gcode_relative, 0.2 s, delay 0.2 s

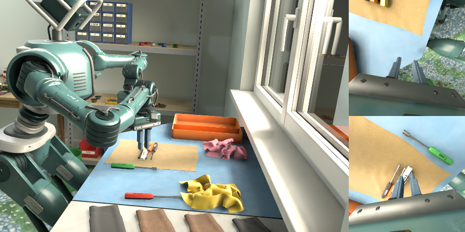R 371 -90 794, 1 3 -100, -74 -68 -3, 17. L 273 168 808, 1 0 -100, -100 0 -1, 31. Base. Camera 541 -1229 1242, -6 96 -28, 100 7 6

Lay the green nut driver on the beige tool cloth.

T1 G91 G1 X0.2 Y-14.0 Z-0.8 A-0.5 B-0.2 C7.6 S16.5
